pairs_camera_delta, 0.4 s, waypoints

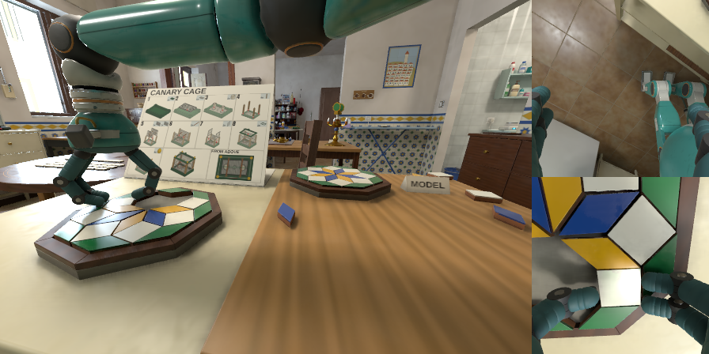R -255 42 332, -1 96 27, -93 9 -36, 35, tips 0 -27 130, 12 25 131, -12 26 131. L -401 -101 -51, 1 96 27, 95 -9 31, 126, tips 0 75 145, 12 -74 147, -12 -74 147. Base. Head -19 16. Camera 157, 0 -96 -27

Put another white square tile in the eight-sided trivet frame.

R: position x=+1 y=-9 z=-2 grip=+3 thumb thumb_x=+0 thumb_y=-2 thumb_z=+0 index index_x=+0 index_y=+2 index_z=+0 middle middle_x=+0 middle_y=+1 middle_z=+0 | base forward=+0 left=+0 turn_left=+0.0 | head pan=+0.2 tilt=+0.0
